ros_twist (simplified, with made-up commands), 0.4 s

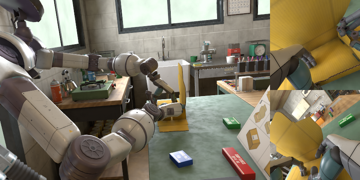R 779 33 886, 24 94 -25, 96 -26 -7, 17, tips 26 30 132, 27 81 133, 9 54 91. L 780 171 850, -22 3 -97, -96 18 23, 67, tips 19 -11 153, 30 -98 153, 6 -100 153. Base. Camera 388 -1119 1280, 17 96 -23, 98 -20 -9

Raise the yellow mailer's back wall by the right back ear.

right_twist: {linear: {x: -0.001, y: 0.000, z: -0.020}, angular: {x: 0.00, y: 0.00, z: 0.00}}
right_gripper: {position: 0.015}
right_thumb: {thumb_x: 0.000, thumb_y: -0.004, thumb_z: 0.003}
right_index: {index_x: -0.002, index_y: 0.013, index_z: 0.005}
right_middle: {middle_x: 0.000, middle_y: 0.001, middle_z: -0.014}
left_twist: {linear: {x: 0.000, y: 0.000, z: 0.000}, angular: {x: 0.00, y: 0.00, z: 0.00}}
left_gripper: {position: 0.066}
left_thumb: {thumb_x: 0.000, thumb_y: 0.000, thumb_z: 0.000}
left_index: {index_x: 0.000, index_y: 0.000, index_z: 0.000}
left_middle: {middle_x: 0.000, middle_y: 0.000, middle_z: 0.000}
cmd_vel: {linear: {x: 0.000, y: 0.000}, angular: {z: 0.000}}
